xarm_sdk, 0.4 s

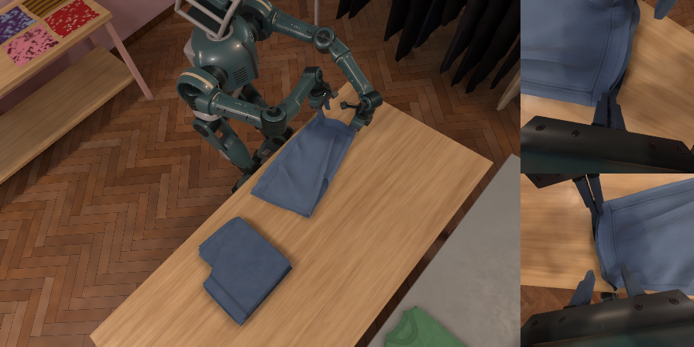R 428 71 874, 28 0 -96, 2 -100 0, 46. L 554 69 830, -27 -1 -96, 0 100 -1, 3. Base. Camera 790 -848 2135, -33 37 -87, 87 47 -12
right.set_servo_cartesian([427.6, 70.9, 873.6, 179.7, -16.1, 1.0])
right.set_gripper_position(355)
left.set_servo_cartesian([553.7, 68.7, 830.4, -179.3, -15.9, 179.9])
left.set_gripper_position(22)
base.move(0.0, 0.0, 0.0)

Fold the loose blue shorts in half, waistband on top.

right.set_servo_cartesian([432.2, 73.6, 872.1, 178.5, -17.1, 1.3])
left.set_servo_cartesian([553.8, 69.2, 830.4, -176.1, -16.1, 179.0])
left.set_gripper_position(0)
